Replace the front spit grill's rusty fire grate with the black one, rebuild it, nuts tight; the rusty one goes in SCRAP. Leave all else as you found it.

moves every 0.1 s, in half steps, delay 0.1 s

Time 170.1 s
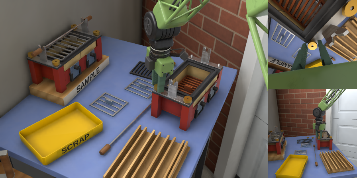C537 R523672472500600500530500405033e556532392

R500500500500580500500
R500500500500580500500
R500500500500580500500
R500500500500580500500
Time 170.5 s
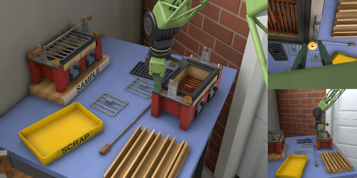C537 R523672473500600500469500405033e555532392

R500500500500580500500
R499500499500580500500
R499500499500582500500
R500500500500582500500
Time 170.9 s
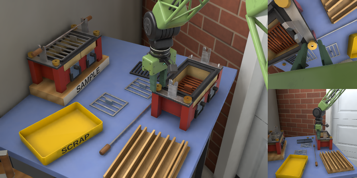C537 R523672472500600500425500434033e555532392

R501500501500580500500
R500500500500580500500
R500500500500580500500
R500500500500580500500
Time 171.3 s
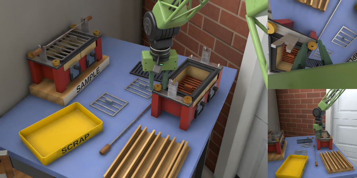C537 R523672472500600500400500498033e555532393

R500500500500580500500
R500500500500580500500
R500500500501580501500
R500500500501580501500
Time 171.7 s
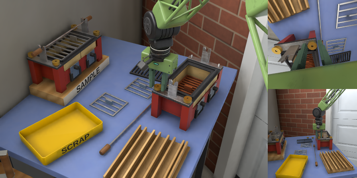C537 R523672473500600500417500556033e555532393

R500500500500582500500
R500500500500582500500
R500500500500580500500
R500500500500580500500
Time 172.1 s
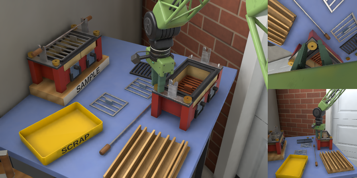C537 R523672472500600500466500594033e556532392

R500502500500580500500
R500500500500580500500
R500498500500580500500
R500500500500580500500
